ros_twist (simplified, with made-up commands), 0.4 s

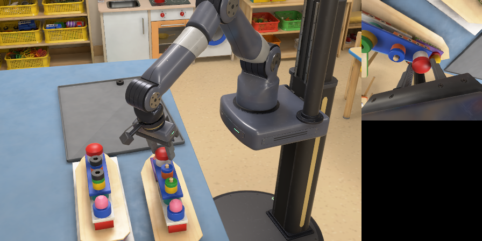R 489 250 153, -27 -20 -94, 60 -80 0, 45. Base. Camera 794 1232 865, -29 -81 -51, -94 34 0

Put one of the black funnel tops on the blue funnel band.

twist: {linear: {x: -0.001, y: 0.000, z: 0.003}, angular: {x: 0.00, y: 0.00, z: 0.00}}
gripper: {position: 0.060}
cmd_vel: {linear: {x: 0.000, y: 0.000}, angular: {z: 0.000}}
